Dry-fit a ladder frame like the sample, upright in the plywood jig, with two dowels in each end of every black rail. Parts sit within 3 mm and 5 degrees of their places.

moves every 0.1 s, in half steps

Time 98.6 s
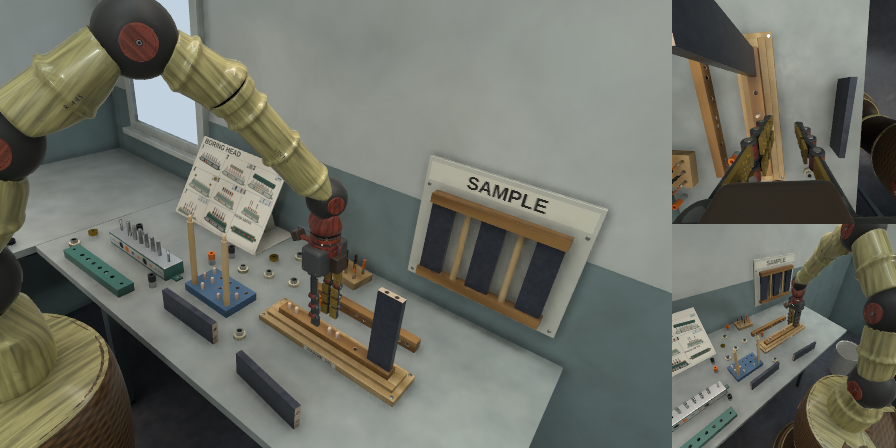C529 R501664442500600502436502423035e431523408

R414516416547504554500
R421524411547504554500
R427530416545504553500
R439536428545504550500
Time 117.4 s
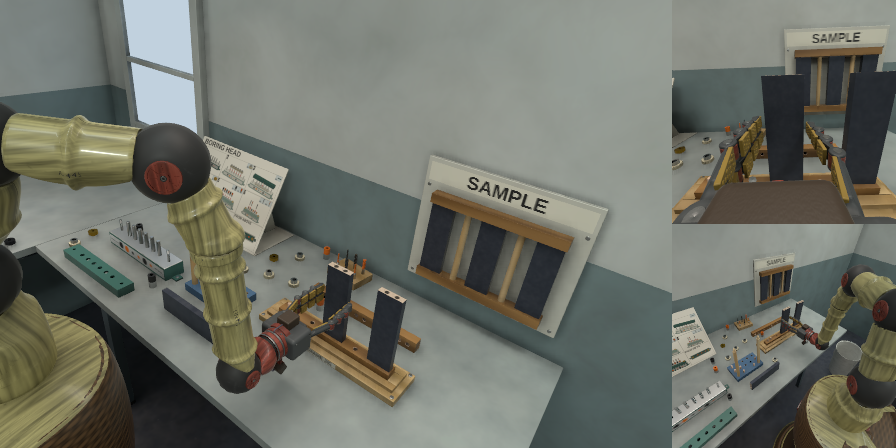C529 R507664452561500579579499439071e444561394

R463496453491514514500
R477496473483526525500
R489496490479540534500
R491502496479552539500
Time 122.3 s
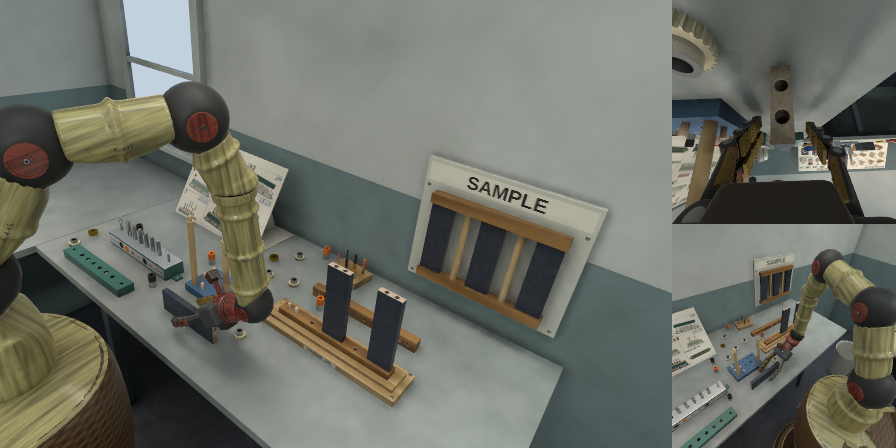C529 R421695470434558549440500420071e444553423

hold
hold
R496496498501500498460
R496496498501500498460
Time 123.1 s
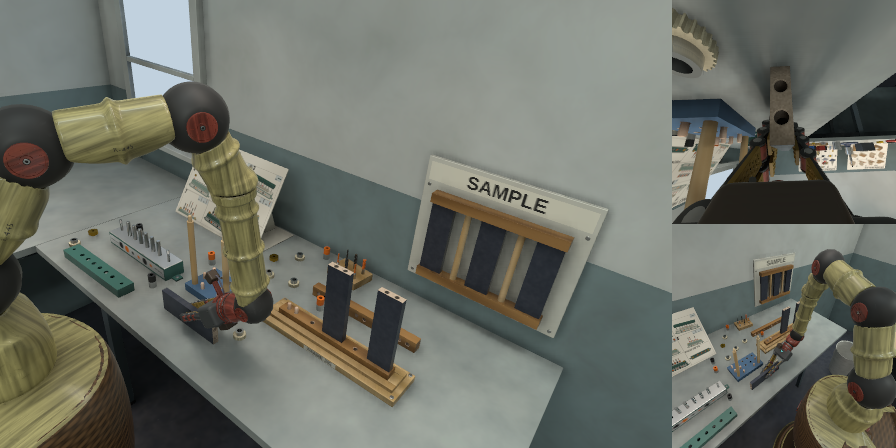C529 R421695470435558549440500420016e444553423

hold
hold
hold
hold
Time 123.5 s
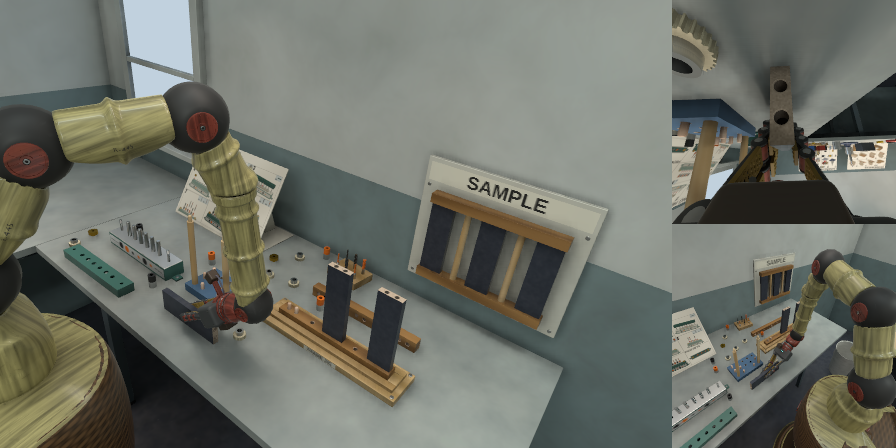C529 R421695470435558549440500420016e444553423

hold
R498472499
R503444499499500497500
R515410496494500490500
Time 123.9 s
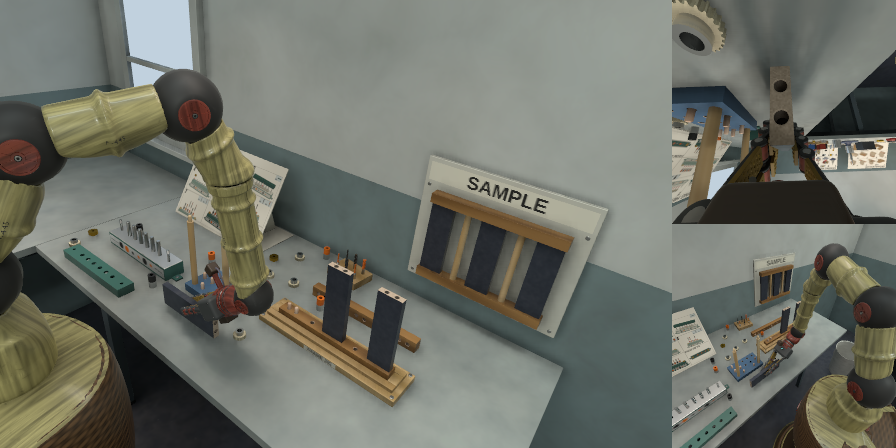C529 R422689470436559549440500420016e442549421

R529392490486500482500
R560392482476500471500
R585406477466498459500
R605420475460498450500
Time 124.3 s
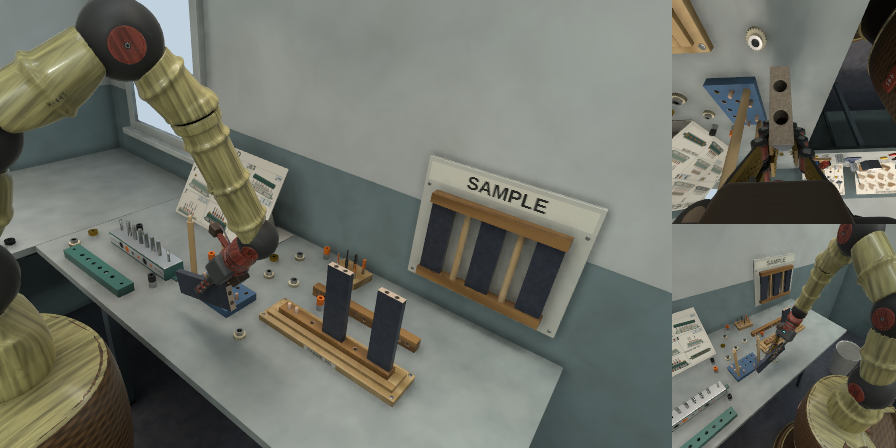C529 R436668466452580536440500420016e425525413

R616428481455498445500
R622434492455500442500
R624440506454500440500
R621452530454500438500
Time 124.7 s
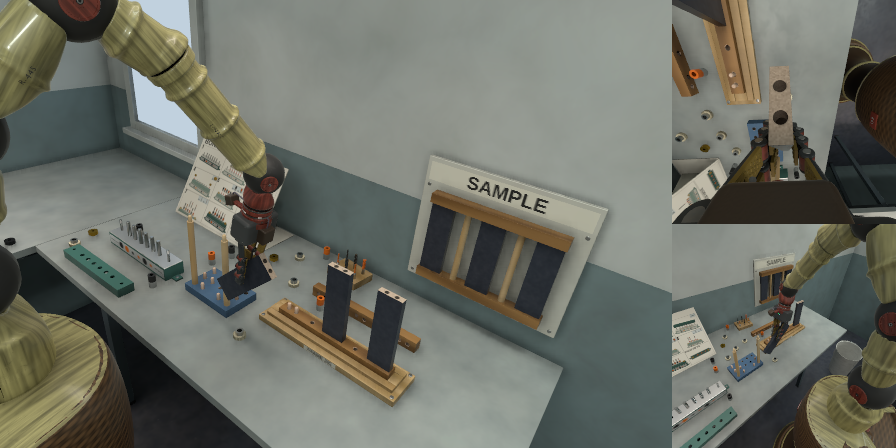C529 R460656465489599508440499420016e411513412

R615468551454500438500
R605488564456500439500
R589504565457500442500
R561518547464500447500
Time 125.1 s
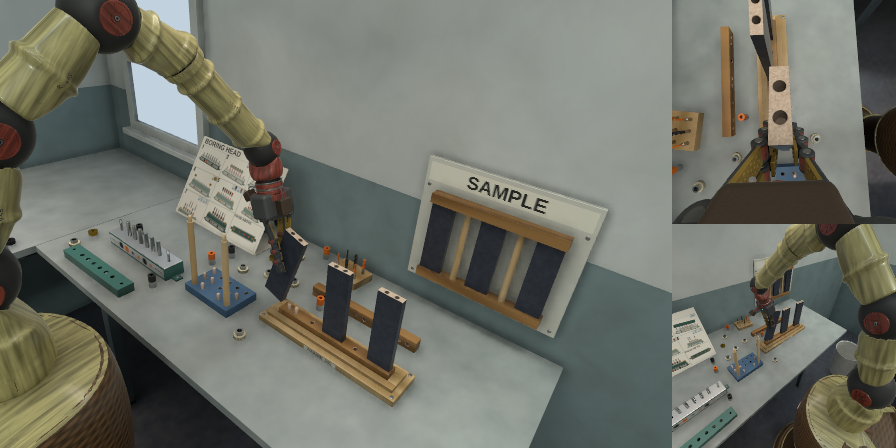C529 R478655476523595480439498421016e411519428

R537526529469498454500
R516526512481498466500
R505520503488498479500
R501510498
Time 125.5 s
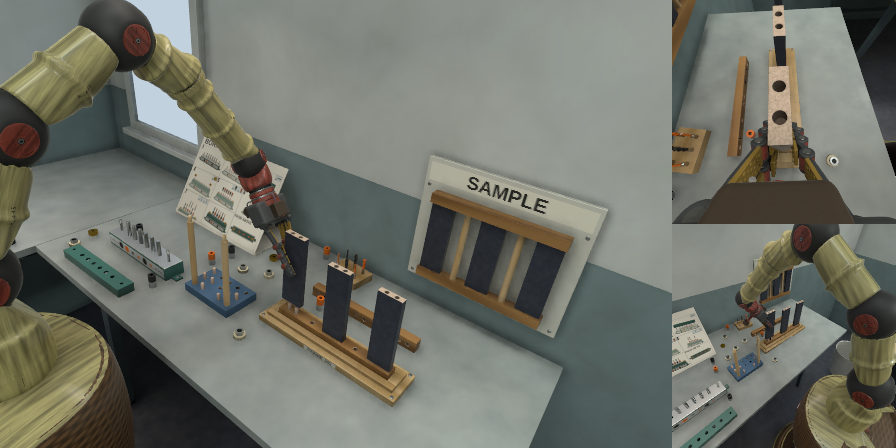C529 R483661480545582466439500420016e411528440

hold
hold
R500498500
hold
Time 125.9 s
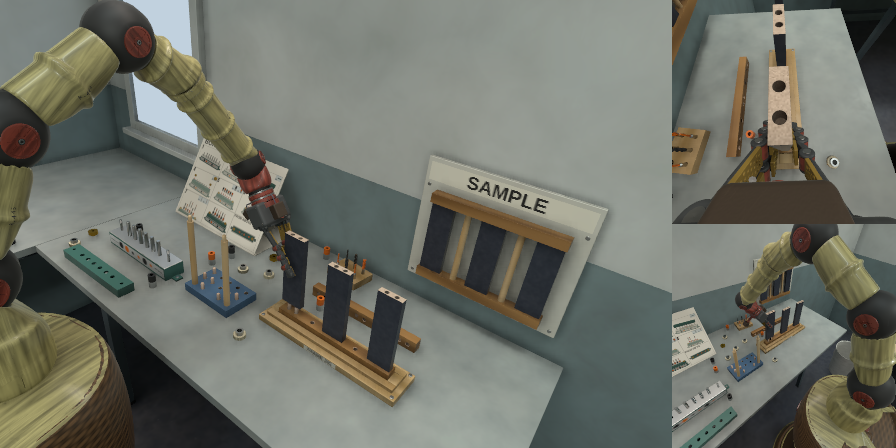C529 R483661480545582466440500420016e411529441

hold
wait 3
R499496497
R500498496
hold
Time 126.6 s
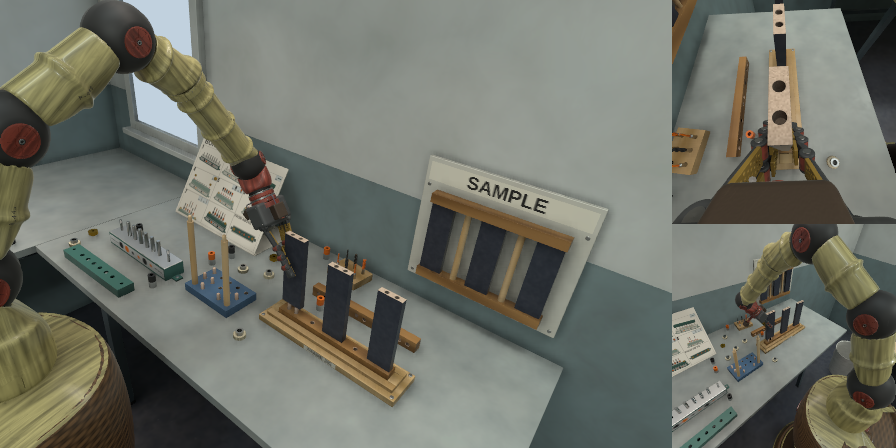C529 R483661480545582466440500420016e411529441

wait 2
R499496497
R501500498
R501504498
R501508498
R498508499
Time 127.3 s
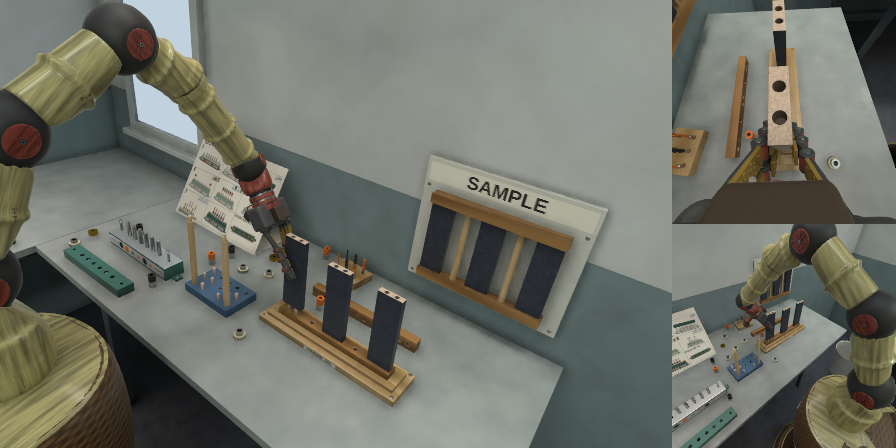C529 R484663480545582466439500420016e412530442

R498506499
R498506499
R499510497
R499496497
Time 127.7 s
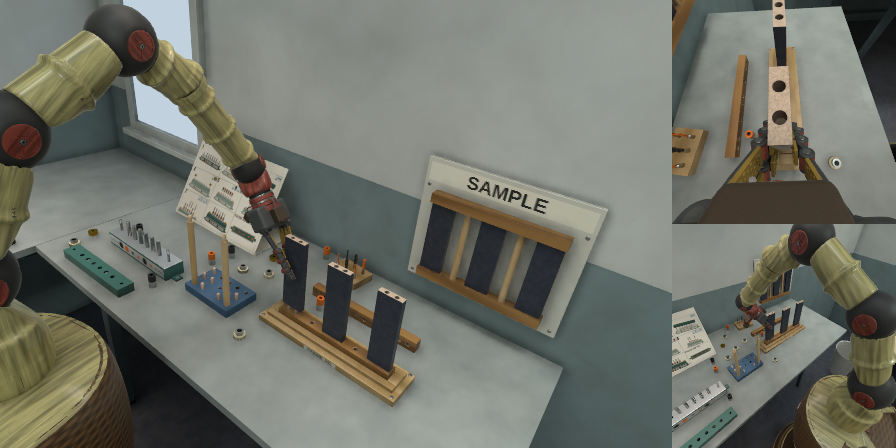C529 R484663480545582466439500420016e412530442

hold
hold
hold
R499494497
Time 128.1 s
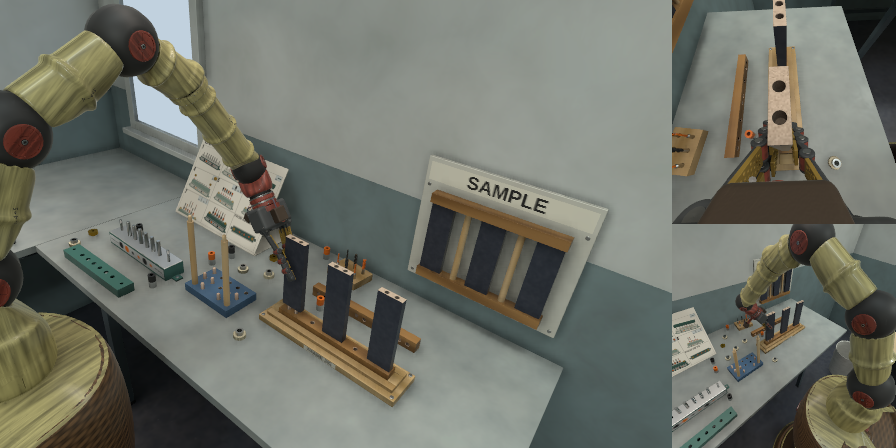C529 R484664480545582466439500420016e412530442

hold
hold
R499488497
R499482497501500498500
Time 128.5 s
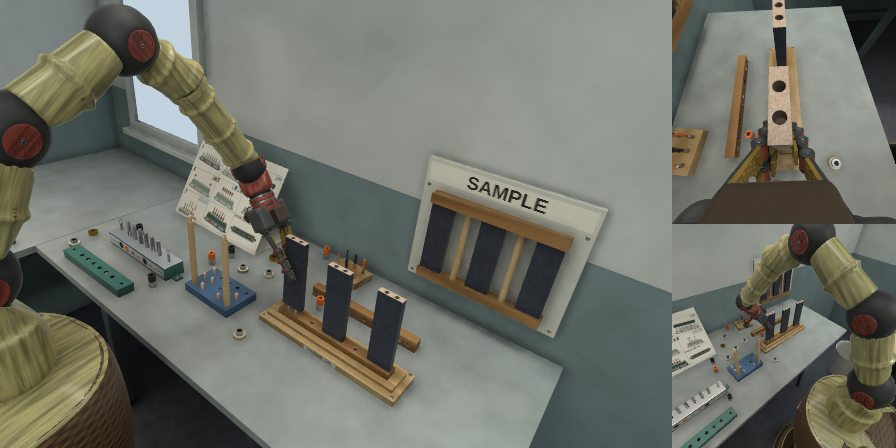C529 R484663480545582466440500420016e412530442

R499482497
hold
hold
hold
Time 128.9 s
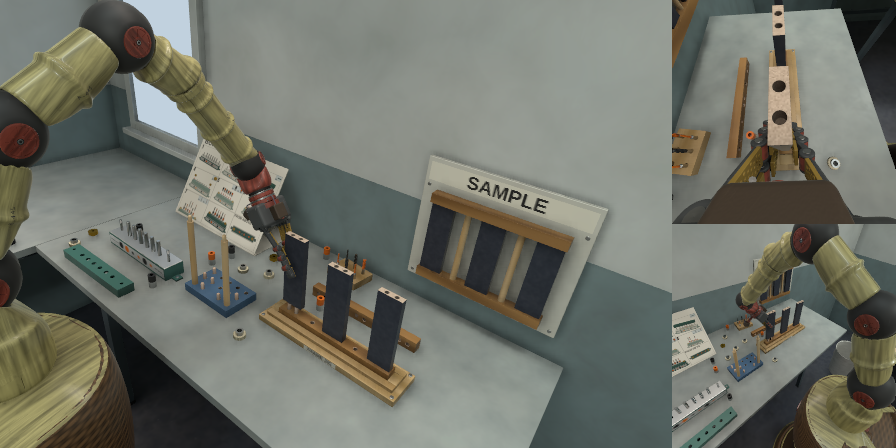C529 R484661480546582466440501420016e411529441

hold
hold
R497496496
hold
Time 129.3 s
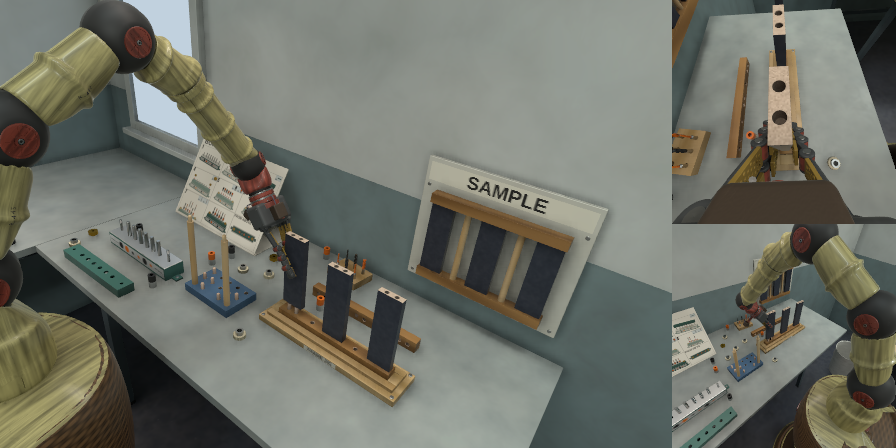C529 R484661480546582466439501420016e411529441

hold
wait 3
R498500499
R497504501
R497508501
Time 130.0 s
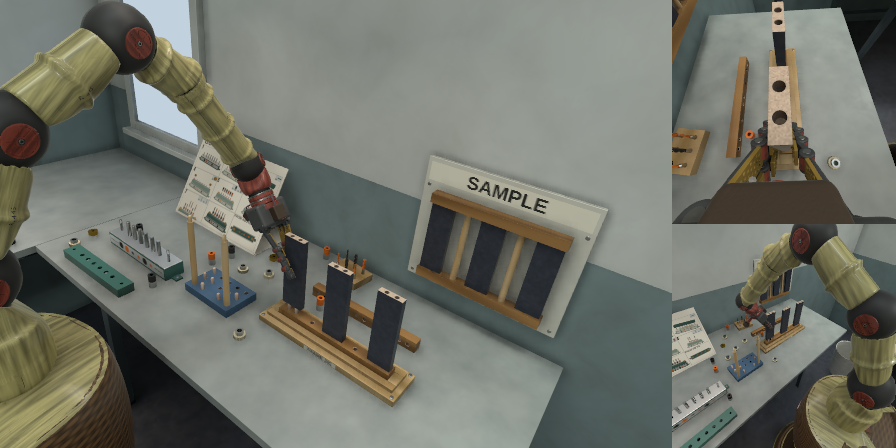C529 R483662480546582466439501420016e411529441

R498508499
R499506497
R499506497
R499506497
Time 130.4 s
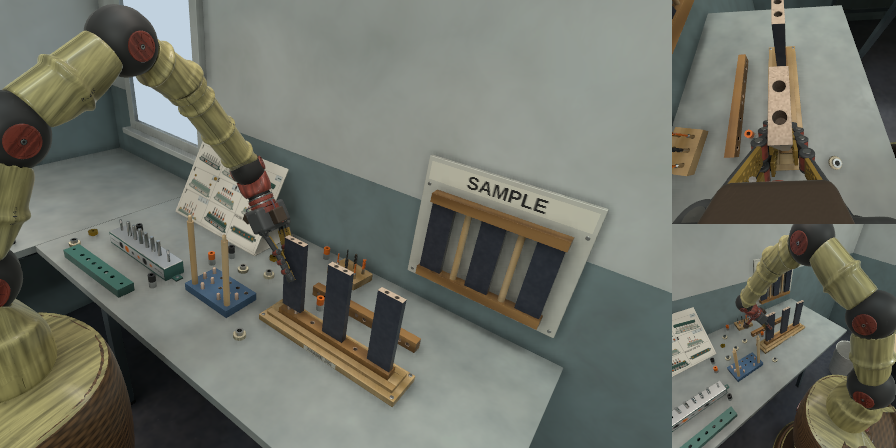C529 R483664480546582466439501420016e411530442

R499508497
R498506499
R498506499
R498506499
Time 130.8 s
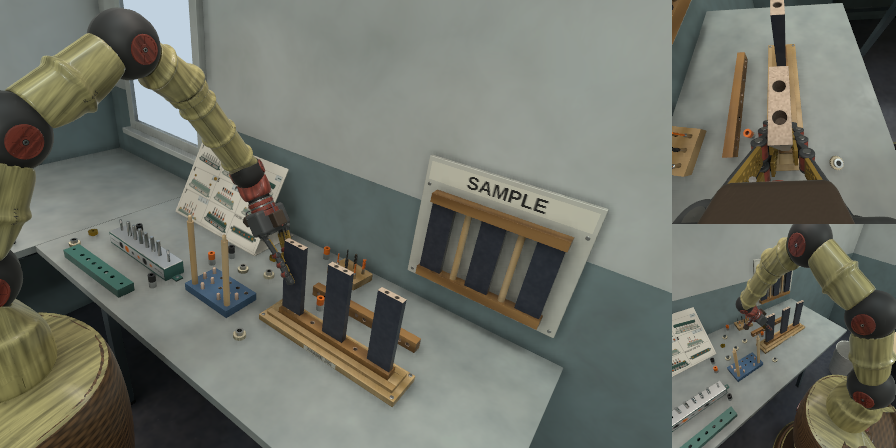C529 R483667480546582466439501420016e412532443

R499506497
hold
hold
R501500498500500500513
hold
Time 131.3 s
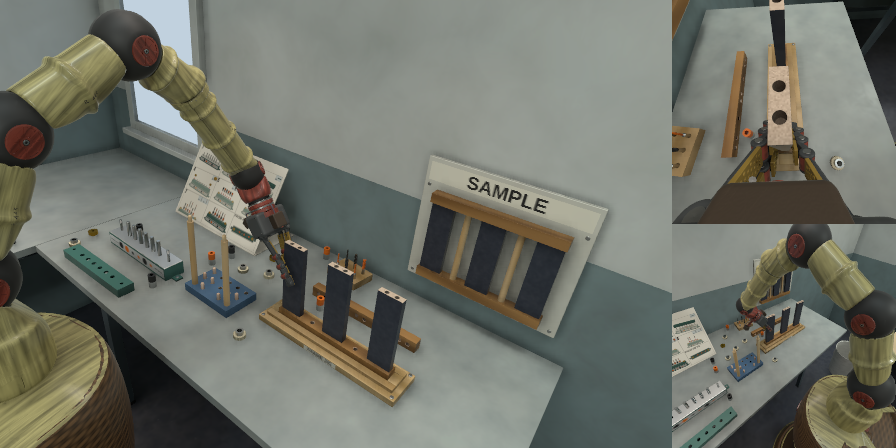C529 R483667480546582466440501420016e412532444

hold
hold
hold
hold
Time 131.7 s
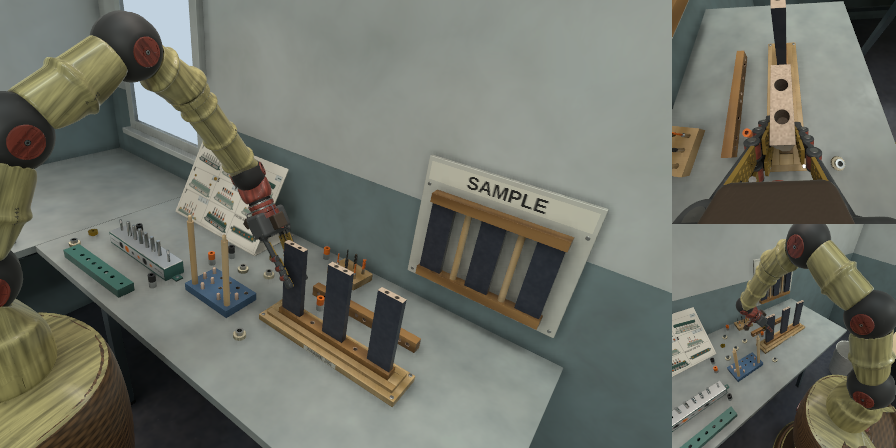C529 R484668480546582466440500420029e413533444

hold
hold
R478488514
R456480532
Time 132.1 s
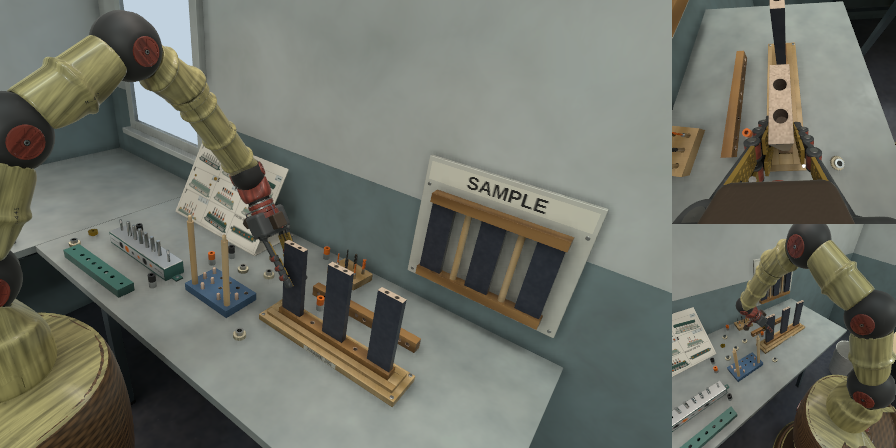C529 R482667481546582466439500420029e412532444

R437472547
R430468548502500501500
R431452538506500510500
R433432523515502520500
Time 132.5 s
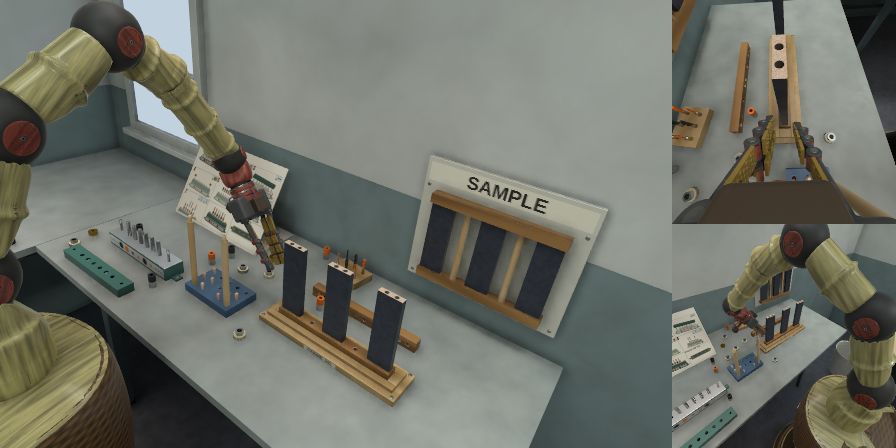C529 R468661490544583467440501420029e404529445

R439412506520502527500
R440402495523500531500
R436406485524500534500
R432416480524502534500
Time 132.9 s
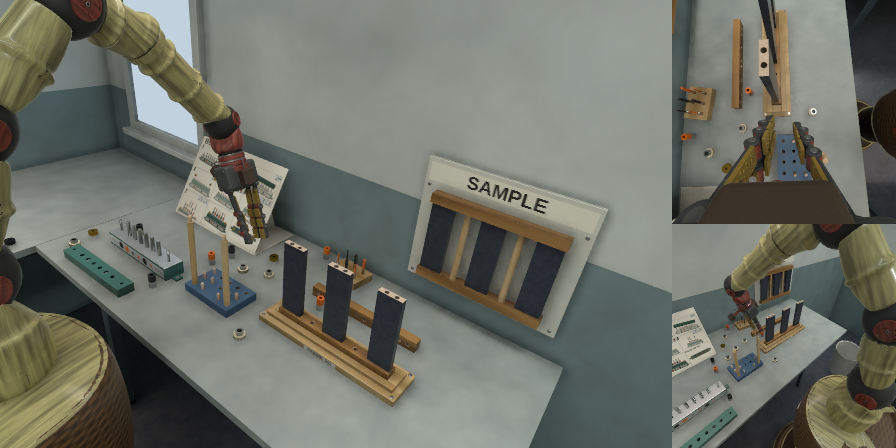C529 R455643491527594481440501420029e396515429

R427440476524502534500
R430464475523500531500
R448490479518500527500
R470506488514500522500
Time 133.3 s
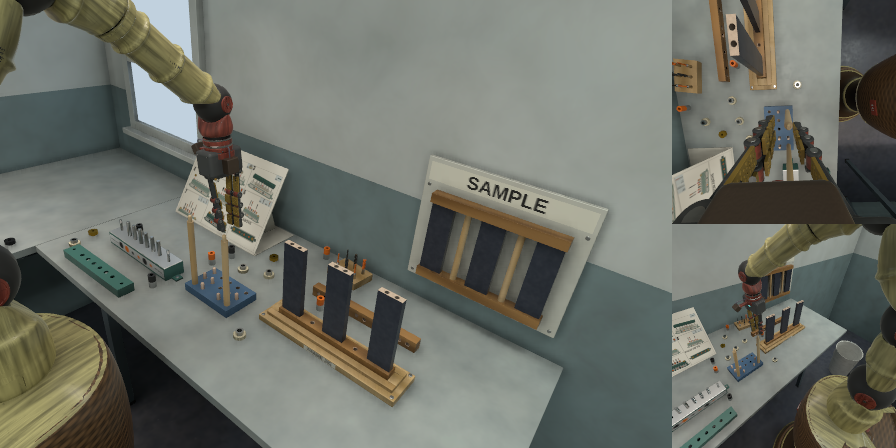C529 R442634487508600496439502420029e391507414

R489514495508500515500
R497514496505500509500
R500506496
R500500496
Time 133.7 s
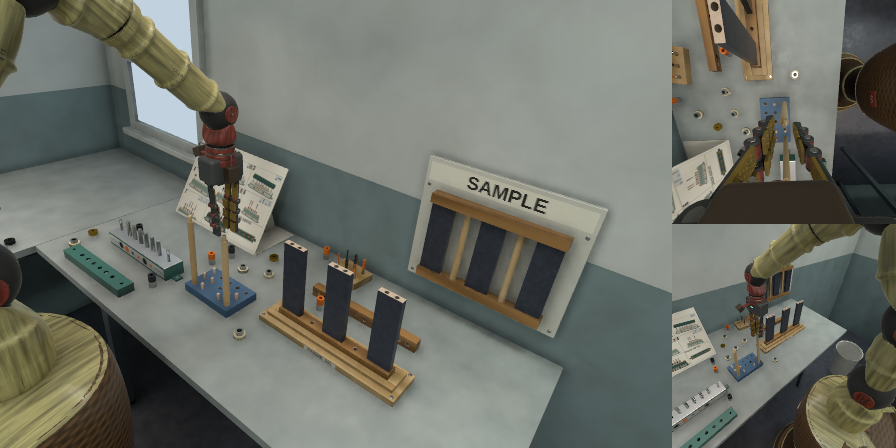C529 R440638486500600500439500421029e392507414

hold
hold
hold
hold
hold
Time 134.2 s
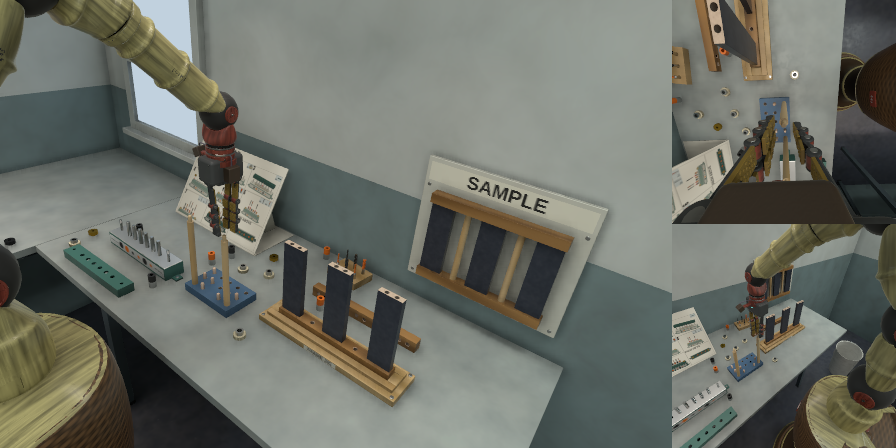C529 R440638486500600500439501421029e392507414

R499516497
R499534497
R499544497
R501540498
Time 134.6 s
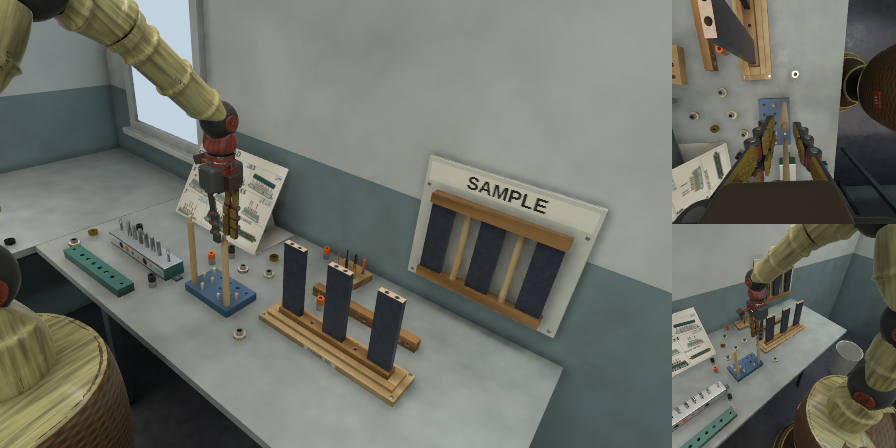C529 R440643486500600500439500421029e394509416

R500532496
R500520496
R499508497
hold
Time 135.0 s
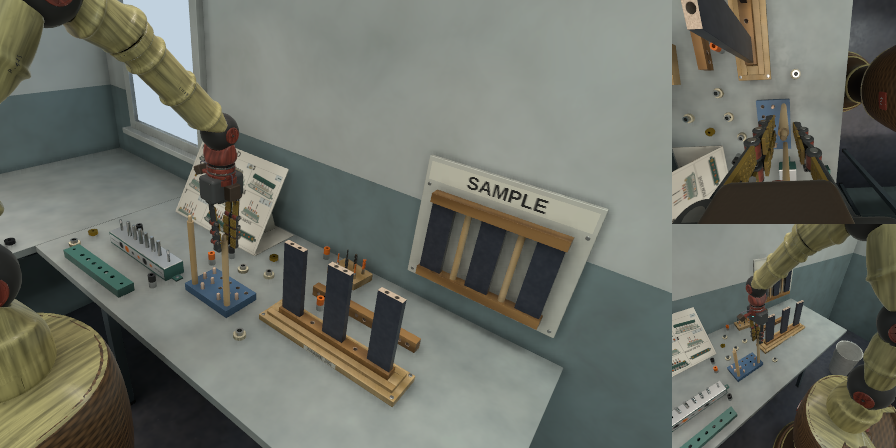C529 R440649486500600500439500421029e396511419

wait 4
R501496498
hold
hold
R501498498
hold
R501496498500500500472
hold
hold
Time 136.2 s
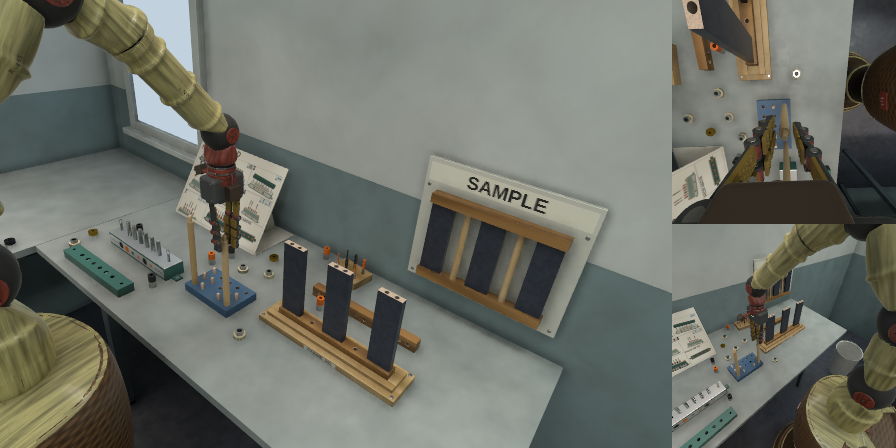C529 R441649486500600500439500421029e396511419

R499498497
hold
hold
hold
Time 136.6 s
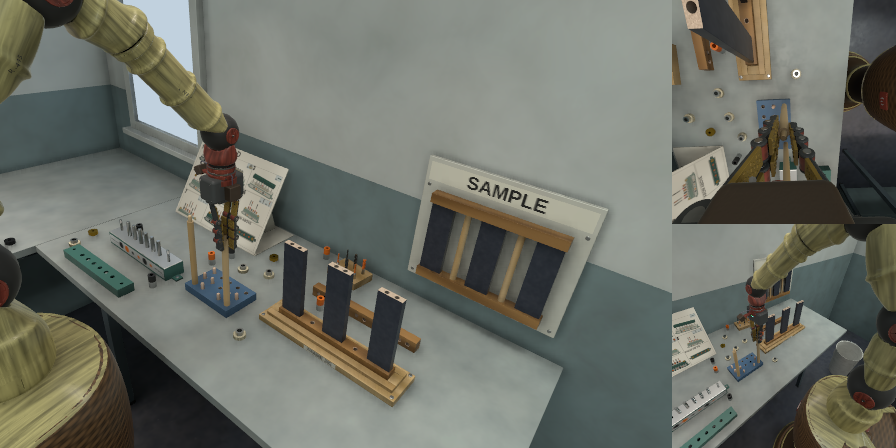C529 R440649486501600500439501421016e396511419

hold
hold
hold
hold
hold
